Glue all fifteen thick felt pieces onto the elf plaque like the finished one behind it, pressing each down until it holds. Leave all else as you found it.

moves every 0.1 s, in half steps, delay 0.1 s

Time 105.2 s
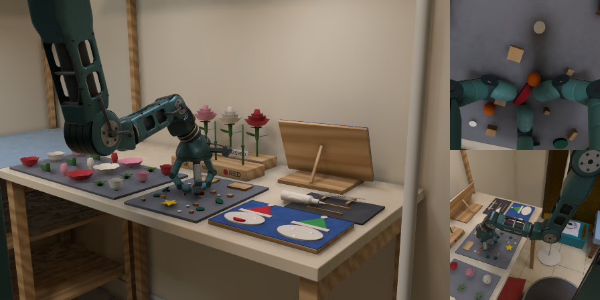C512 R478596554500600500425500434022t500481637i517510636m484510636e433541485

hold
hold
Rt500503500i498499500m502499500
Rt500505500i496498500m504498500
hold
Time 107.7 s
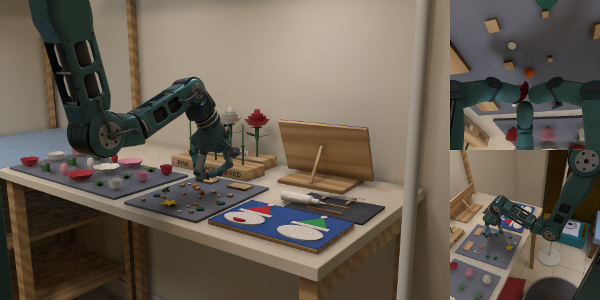C512 R487582548480592533402481495010t500485636i511507636m489506636e437541483

R536488472510582548500i500498499m501498499
R536488472506582548500i500498499m501498499
R536490470503584549500i500498499m500498499
R535492469500584548500i500498500m500498499
R535492467499584545500i500498500m500498499
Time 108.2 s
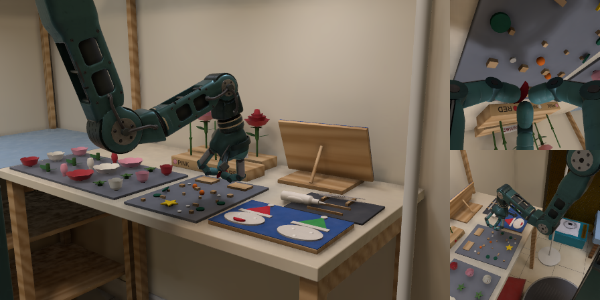C512 R497579541477579557446441560011t500486636i512507636m489507636e446539484

R534492464502588538500i500498500m500498499
R535494463506592526500t500503498i500498499m501498499
R533496457511594515500i499498499m501498499
R534496456515594511500i499498499m501498499
R533496453515594511500i499498499m500498499
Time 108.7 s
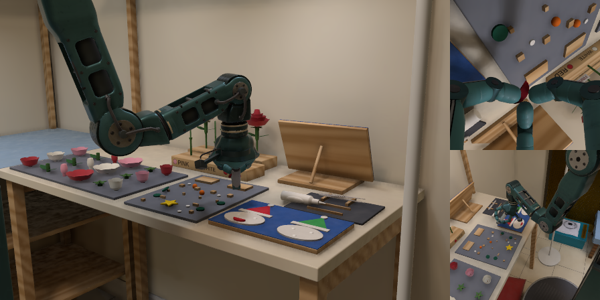C512 R506578532511572569510430571011t500486636i512507636m488507636e443541478

R534496454514594512500i500498499m500498499
R535498452513594516500i500498499m500498499
R536498450514596519500i499498499m500498499
R535498447514596519500i499498499m500498500
R533500447513594521500i499498499m500498500
